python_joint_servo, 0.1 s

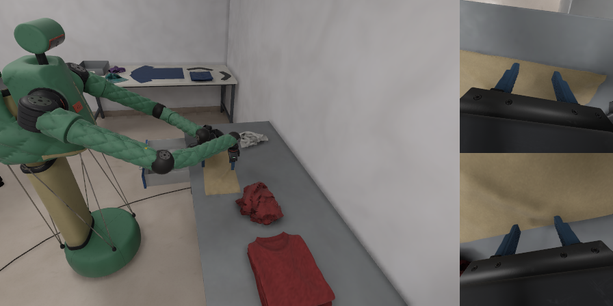R joints 66 19 -75 57 67 -83 40, 984 -112 844, 0 1 -100, 7 100 1, 65. L joints 56 15 -69 84 55 -96 54, 798 -68 856, 0 1 -100, 13 99 1, 63. Torso joints 784. Base. Camera 655 -1284 1814, 21 78 -58, 97 -22 5
right.servo_j([1.156, 0.323, -1.300, 0.995, 1.168, -1.451, 0.706])
right.gripper.move(0.065)
left.servo_j([0.974, 0.266, -1.208, 1.465, 0.968, -1.669, 0.935])
left.gripper.move(0.063)
torso.move(0.784)
base.move(0.000, 0.000, 0.000)

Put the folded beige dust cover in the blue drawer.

right.servo_j([1.150, 0.320, -1.300, 0.987, 1.164, -1.443, 0.702])
left.servo_j([0.977, 0.197, -1.209, 1.367, 0.936, -1.640, 0.962])
